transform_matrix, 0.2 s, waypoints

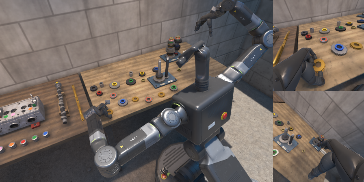R 368 -343 382, 0 0 -100, 100 0 0, 96, tips 15 -12 123, 21 106 124, 4 106 125, -13 107 122, -28 104 102. L 462 370 -2, -8 -49 -87, -99 17 0, 28, tips 16 -17 107, 16 -78 108, 6 -44 73, -10 -40 65, -21 -39 58. Base. Camera -253 606 842, 62 -40 -67, -58 -81 -5
right matrix: 0.002 1.000 -0.001 0.368 1.000 -0.002 0.001 -0.343 0.001 -0.001 -1.000 0.382; gripper: 0.096; thumb: 0.015 -0.012 0.123; index: 0.021 0.106 0.124; middle: 0.004 0.106 0.125; ring: -0.013 0.107 0.122; little: -0.028 0.104 0.102
left matrix: -0.148 -0.986 -0.082 0.462 -0.855 0.169 -0.491 0.370 0.498 -0.002 -0.867 -0.002; gripper: 0.028; thumb: 0.016 -0.017 0.107; index: 0.016 -0.078 0.108; middle: 0.006 -0.044 0.073; ring: -0.010 -0.040 0.065; little: -0.021 -0.039 0.058
base: 0.000 0.000 0.000

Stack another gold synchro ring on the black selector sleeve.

left matrix: -0.142 -0.986 -0.087 0.463 -0.855 0.166 -0.492 0.365 0.499 0.004 -0.866 0.013; gripper: 0.013; thumb: 0.016 -0.024 0.106; index: 0.017 -0.071 0.106; middle: 0.006 -0.044 0.070; ring: -0.010 -0.040 0.062; little: -0.020 -0.040 0.054
